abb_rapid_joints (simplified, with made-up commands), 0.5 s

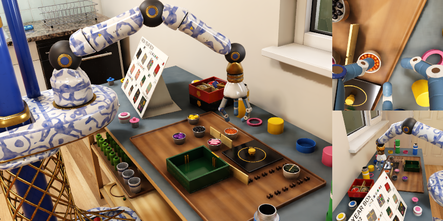R joints 17 64 -18 64 19 54 -26, 595 -267 79, 0 -1 -100, 98 -19 0, 51, tips 0 -34 146, 29 17 146, -29 17 147. Torso joints 555. Base. Camera -192 -1260 725, 40 81 -43, 87 -48 -8
MoveAbsJ [17.1,64.3,-17.8,64.0,19.1,53.9,-25.6], v10, fine, tool0;
g_MoveTo 51.5;
Set_thumb [0.0,-34.0,146.3];
Set_index [29.1,16.9,146.5];
Set_middle [-29.3,16.6,146.8];
Set_torso [555.4];
Set_base [0.0,0.0,0.0];

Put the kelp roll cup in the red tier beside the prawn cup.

MoveAbsJ [17.2,64.3,-17.7,64.0,19.1,53.9,-25.7], v200, fine, tool0;
g_MoveTo 51.6;
Set_thumb [0.0,-33.6,146.2];
Set_index [29.1,17.0,146.4];
Set_middle [-29.3,16.6,146.7];
Set_base [-11.0,-97.9,-0.1];
